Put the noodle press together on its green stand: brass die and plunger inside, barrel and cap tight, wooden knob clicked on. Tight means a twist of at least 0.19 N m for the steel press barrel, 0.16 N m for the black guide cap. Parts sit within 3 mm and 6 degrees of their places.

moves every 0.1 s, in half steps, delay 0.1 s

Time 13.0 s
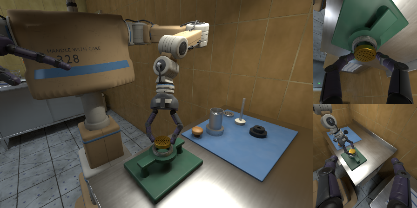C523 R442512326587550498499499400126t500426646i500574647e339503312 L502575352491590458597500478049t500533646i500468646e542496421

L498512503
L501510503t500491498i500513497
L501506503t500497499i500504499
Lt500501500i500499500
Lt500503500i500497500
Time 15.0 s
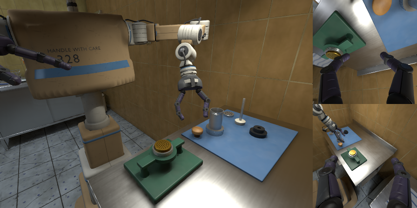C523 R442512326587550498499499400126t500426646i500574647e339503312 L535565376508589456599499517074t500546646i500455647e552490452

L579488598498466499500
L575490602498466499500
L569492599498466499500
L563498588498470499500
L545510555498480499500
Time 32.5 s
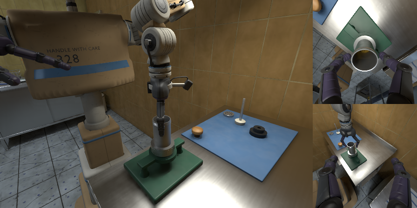C523 R442512326587550498499499400126t500426646i500574647e339503312 L502560351500600500505500400068t500542646i500458646e518471400

L502498504500382500500e497502498
L501498503500380500500e495500497
L501498503500378500500e495500497
L500498504500382500500e498506496
L500498504499380502500e499504497
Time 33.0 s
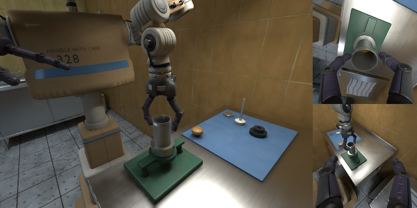C523 R442512326587550498499499400126t500426646i500574647e339503312 L502560351501600500592500461068t500542646i500458646e518471400

L501498503499380502500e497498498
L501498503500378500500e495502497
L500496504500378500500e497502498
L500496504500382500500t500495500i500505500e498502499
L502498504500380500500e498500499
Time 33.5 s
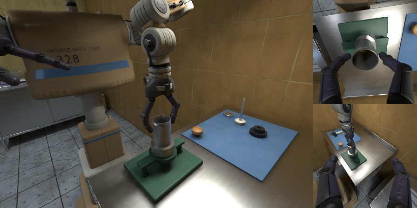C523 R442512326587550498499499400126t500426646i500574647e339503312 L502560351500600500575500566067t500542646i500458646e518471400

L501498503499380502500t500495500i500505500e499506497
L500498504497380501500t500495500i500505500e501506498
L501498506500388500500t500495500i500505500
L500498504500428500500t500495500i500505500
L501498503500476500500t500497500
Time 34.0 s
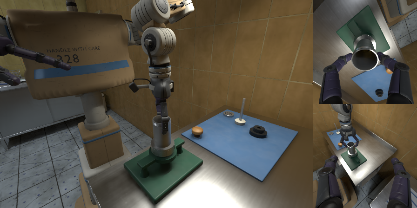C523 R442512326587550498499499400126t500426646i500574647e339503312 L502560351500600500486500599054t500535646i500465647e519472400

Lt500490498i500514497
Lt500483495i500524493
L500498504500508500500t500480495i500527492
L500498504500546500500t500479495i500528492
L501496503500590500500e490480501
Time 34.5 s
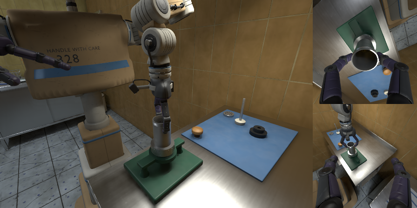C523 R442512326587550498499499400126t500426646i500574647e339503312 L502560351500600500477500597049t500533646i500468646e519473399

L501496503500612500500
L501498503500614500500
L501498503500614500500e487480499
L500498504500614500500
L500498504500614500500
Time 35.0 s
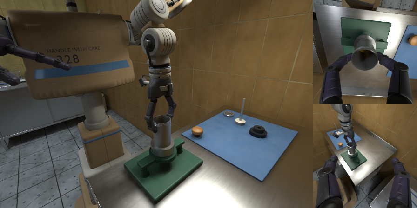C523 R442512326587550498499499400126t500426646i500574647e339503312 L502560351500600500575500566049t500533646i500467646e516468400

L500498504500614500500
L500498504500616500500
L500498504500616500500e494496498
L500498504500614500500e499504497
L501498506500616500500e499506497
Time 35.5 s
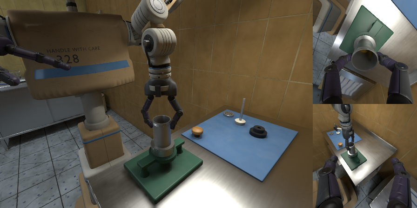C523 R442512326587550498499499400126t500426646i500574647e339503312 L502560351500600500594500467049t500533646i500467646e514463400

L501498506500616500500e498504496
L501498506500616500500e498504496
L502498504498616499500e498504496
L502498504498614499500e497502498
L502498504500616500500e497502498
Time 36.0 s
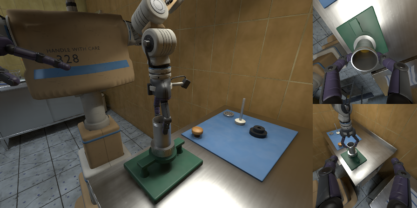C523 R442512326587550498499499400126t500426646i500574647e339503312 L502560351500600500515500401049t500533646i500467646e514464400

L502498504501614498500e498506496
L502498504498614499500
L502498504500616500500e497500498
L502498504500614500500e498506496
L502498501500612500500t500485496i500522494e498506496
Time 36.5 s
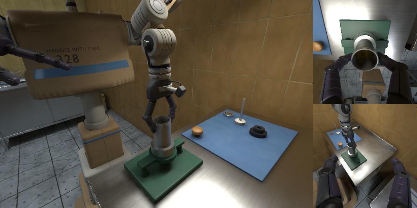C523 R442512326587550498499499400126t500426646i500574647e339503312 L502560351500600500421500439049t500533646i500467646e514463400

L502498501498616499500t500495499i500508499e497502498
L501498503498610499500t500501500i500499500
L501498503500566500500t500503500i500497500
L501498503500526500500t500504500i500495500
Lt500508500i500491500
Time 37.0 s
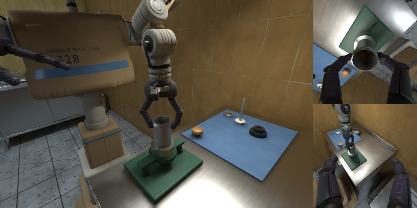C523 R442512326587550498499499400126t500426646i500574647e339503312 L502561351500600500402500518054t500536646i500465646e513462400

Li500493500
Lt500503500i500496500
hold
L501496503500474500500
L501496503500426500500
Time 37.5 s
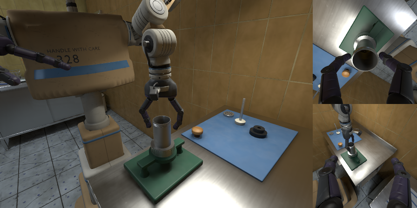C523 R442512326587550498499499400126t500426646i500574647e339503312 L502561351500600500401500517068t500542646i500458646e513462400

L501498503500394500500
L500500504500382500500
L500498504500382500500
L500498504500380500500
L500498504500384500500
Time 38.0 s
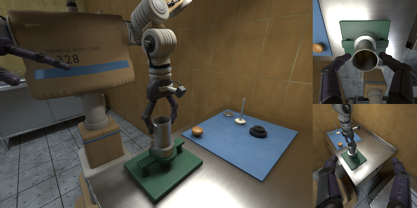C523 R442512326587550498499499400126t500426646i500574647e339503312 L502560351500600500432500427068t500542646i500458647e516468400

L501498503498380499500
L501498503498382499500e502512497
L500498504500384500500e497500498
L500498504500384500500e495500497
L499498502500382500500e497504498
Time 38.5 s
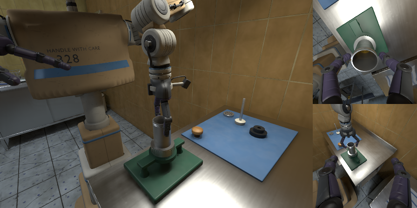C523 R442512326587550498499499400126t500426646i500574647e339503312 L502561351500600500535500406068t500542646i500458647e518471400

L501496503499382502500e498504496
L500498504499382502500e500500500
L500498504500382500500e497502498
L500498504500384500500e494506494
L501496503500382500500e497500498
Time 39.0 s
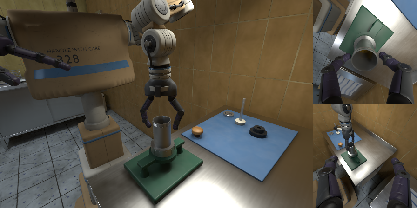C523 R442512326587550498499499400126t500426646i500574647e339503312 L502561351500600500599500489068t500542646i500458647e518472400

L502498504500382500500e497500498
L501498503499380502500t500495500i500505500e498506496
L500498504499382502500e498500499
L501498506500382500500t500495500i500505500
L500498504500380500500t500495500i500505500e496506495
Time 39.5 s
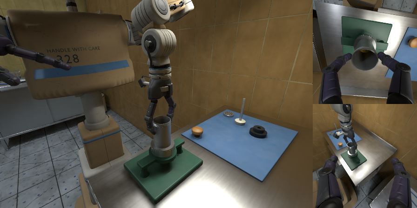C523 R442512326587550498499499400126t500426646i500574647e339503312 L502561351500600500564500577061t500539646i500461647e518472400

L501498503500410500500t500495500i500505500
L500496504500454500500t500495500i500505500
L500498504t500501500i500505500
Lt500496499i500506499
Lt500488497i500517496
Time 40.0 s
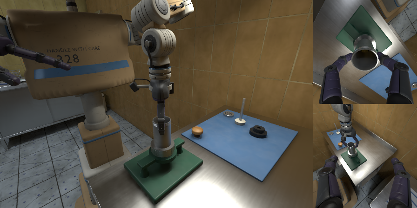C523 R442512326587550498499499400126t500426646i500574647e339503312 L502561351500600500505500600053t500535646i500466647e519473399

L500498504498526499500t500480495i500526492
L500498504498570499500t500480495i500528492
L501496503500602500500t500480495i500528492e488478500
L501496503502612501500
L501498503500610500500
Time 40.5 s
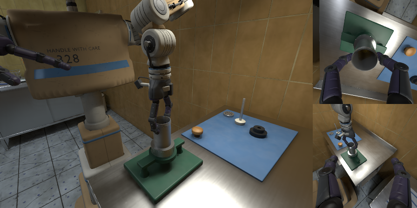C523 R442512326587550498499499400126t500426646i500574647e339503312 L502561351500600500556500583049t500533646i500467646e518470400

L501498503500610500500
L500496504500612500500e482476498
L500496504500612500500
L501498503500610500500e489490498
L501496503500612500500e498502499
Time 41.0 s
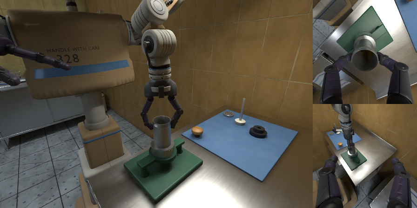C523 R442512326587550498499499400126t500426646i500574647e339503312 L502561351500600500600500494049t500533646i500467646e514464400

L501496506500614500500e501506498
L502498504500610500500
L501498503498612499500e497500498
L500496504498614499500e499504497
L502498504500612500500e499506497
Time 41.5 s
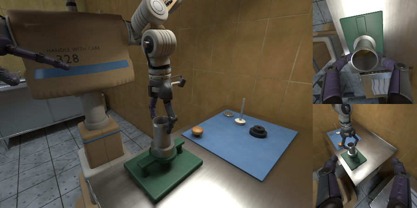C523 R442512326587550498499499400126t500426646i500574647e339503312 L502561351500600500554500416049t500533646i500467646e514464400

L502498504500610500500e498506496
L502496504500612500500
L502498504498612499500e495500497
L502498504498612499500e499506497
L502498504500612500500e503506499
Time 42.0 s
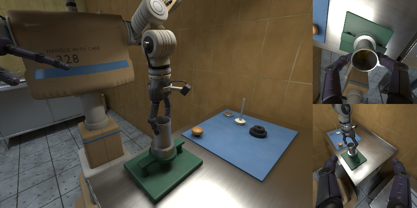C523 R442512326587550498499499400126t500426646i500574647e339503312 L502561351500600500446500416049t500533646i500467646e514464400

L502498504500612500500e499504497
L501498503500612500500e497502498
L501498503500604500500e497502498
L501496503500590500500
L501498503498580499500e493498496
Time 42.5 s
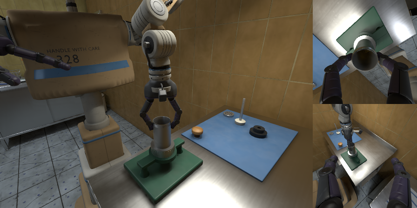C523 R442512326587550498499499400126t500426646i500574647e339503312 L502561351500600500400500500049t500533646i500467646e514464400

L501498503498576499500
L502498504500560500500
L502498504500532500500
hold
hold
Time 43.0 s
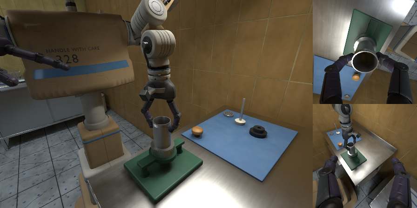C523 R442512326587550498499499400126t500426646i500574647e339503312 L501561350500600499411501545049t500533646i500468646e512462400

L505496510t500485496i500522494
Lt500495499i500508499
L505494510t500501500i500499500
L503492509500500500500t500503500i500497500
L501490506500484500500t500504500i500495500
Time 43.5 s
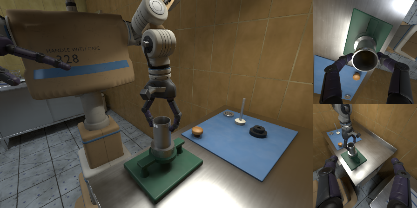C523 R442512326587550498499499400126t500426646i500574647e339503312 L502561351500600499411501546053t500536646i500466647e513462400

L501484503502464501500t500511500i500487500
L499472502502436501500t500509500i500490500
L498460503500414500500
L503456507497402501500t500501500
L512458510496400502500t500494500i500506500
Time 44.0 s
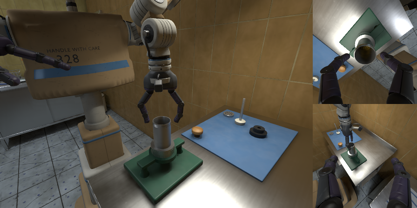C523 R442512326587550498499499400126t500426646i500574647e339503312 L502554351500600500400500494074t500546646i500455647e514461401

L528468516493404503500t500488500i500512500
L545478522488408504500t500488500i500512500
L569490530480414506500t500488500i500512500
L588500537474418507500t500488500i500512500
L602506544471414512500t500497499i500505499
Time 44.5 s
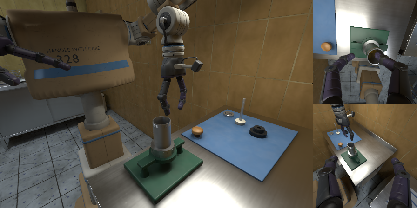C523 R442512326587550498499499400126t500426646i500574647e339503312 L514548355500599487439490421044t500530646i500469647e528461412

L608508550469410518500t500491497i500514496
L608508557469406523500t500497499i500504499e568540624
L604508564473406523500t500491498i500512497
L601506569477406525500t500501501i500500501
L596508576480406528500t500495499i500509498
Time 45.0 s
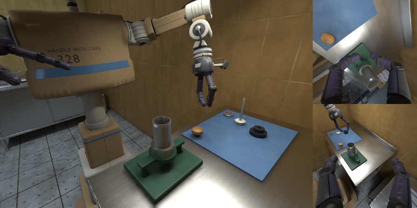C523 R442512327587550498499499400126t500426646i500574647e338503312 L543551369505592462522462410020t500520644i500483644e548471444

L592508583483404530500t500504502i500494502
L585508583484408528500
L581508588485408526500
L578506590485408524500
L575506594485408524500
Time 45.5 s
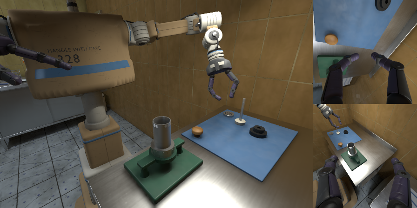C523 R442512327587550498499499400126t500426646i500574647e339503312 L568553392517589457589467469029t500523646i500478646e550482472

L574508595483408522500
L573508594479408522500
L572510591477410521500
L565510580478422516500
L556512564480434513500
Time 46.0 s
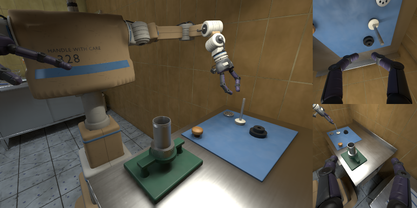C523 R442512327587550498499499400126t500426646i500574647e339503312 L589557417533586462585490552029t500524646i500478646e544490491

L542518539486456507500
L525522513493478503500
L509512501
L500502500
hold
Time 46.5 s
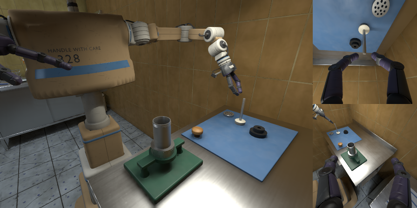C523 R443512326587550498499499400126t500426646i500574647e339503312 L597561423539585464567500574029t500524646i500478646e542492494

hold
hold
hold
L497496498
L495494497
L494494498
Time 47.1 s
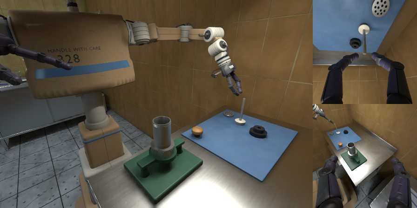C523 R443512327587550498499499400126t500426646i500574647e339503312 L597561423539585464568500574029t500524646i500478646e542492494

hold
hold
L503510495t500497500i500502501
L509524489t500497499i500503499
L514536485t500491497i500512496
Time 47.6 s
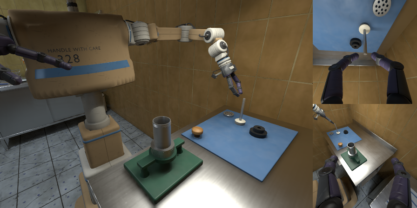C523 R442512327587550498499499400126t500426646i500574647e339503312 L598563422539585464568500574027t500522646i500478647e543491494

L518538483t500497499i500504499
L514534485t500493498i500511497
L509524489t500501501i500500501
L503512495t500495499i500507498
Lt500505502i500492503
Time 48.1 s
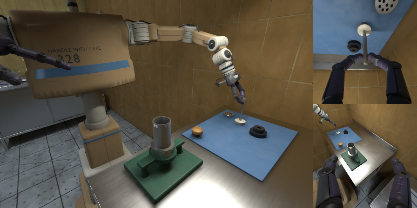C523 R443512327587550498499499400126t500426646i500574647e339503312 L602572419539585464568500574010t500515644i500488644e546492487

hold
Lt500505502i500492503
Li500497501
hold
Lt500495500i500506500
hold
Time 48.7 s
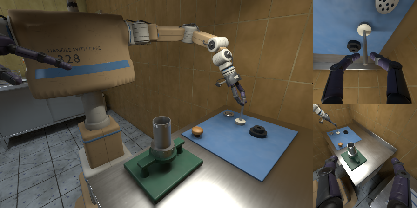C523 R443512327587550498499499400126t500426646i500574647e339503312 L602572418539585464568500574023t500520646i500481647e546492486

Lt500495500i500506500
Lt500495500i500506500
Lt500495500i500506500
Lt500499500i500503500
Lt500495497i500508496
Lt500490495i500515492
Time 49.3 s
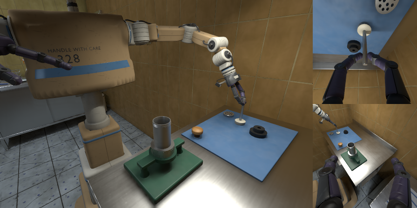C523 R443512327587550498499499400126t500426646i500574647e339503312 L602572418539585464568500574009t500513647i500488648e546492486

Lt500486494i500520490
L497494501i500519491
L495482497
L489464491500504500500
L472450473500510500500
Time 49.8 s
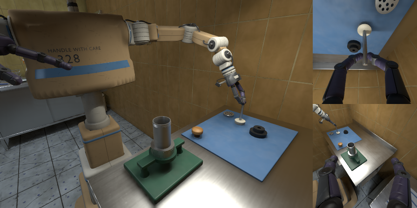C523 R443512327587550498499499400126t500426646i500574647e339503312 L602572418539585464568500574006t500512646i500489646e546492486

L451442450502518501500
L438440434502524501500
L433444426502526501500
L432448425502528501500
L430450427501528503500e512474455
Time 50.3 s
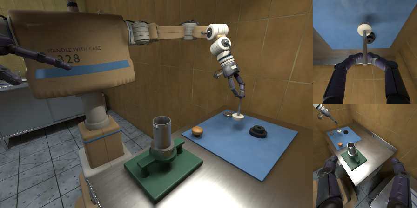C523 R443512327587550498499499400126t500426646i500574647e339503312 L592559406533585460578500563006t500512646i500489646e548488483

L428450430499528502500e510470454
L424450433500526500500
L421452435500526500500
L420452437500528500500
L418452443500528500500
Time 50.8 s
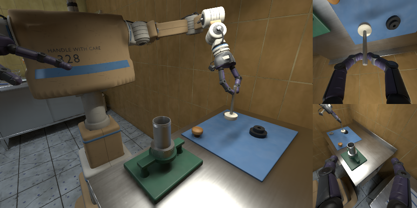C523 R443512327587550498499499400126t500426646i500574647e339503312 L572547387522586453591500542006t500512646i500489646e550482471

L411450446500528500500
L411452450500526500500
L409452453499526502500e493464448
L404452457501526503500e490460449
L405454463502526501500e489464448
